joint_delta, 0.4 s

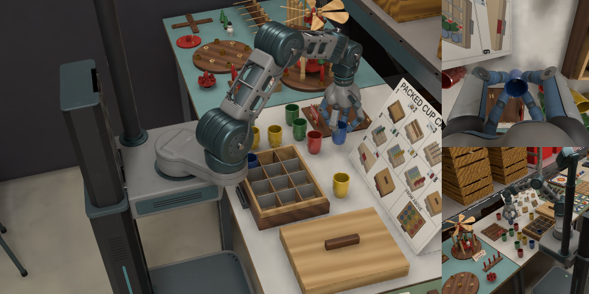R joints 50 -75 39 84 1 57 -111, 577 66 97, 0 -1 -100, -71 70 -1, 42, tips 0 -29 157, 31 0 157, 0 32 157, -29 0 157. Torso joints 589. Base. Camera -40 -1197 1142, 14 77 -63, 97 -24 -7

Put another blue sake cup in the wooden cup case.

R566411394548501559522485t500508497i487500495m500488496r514500495 T502
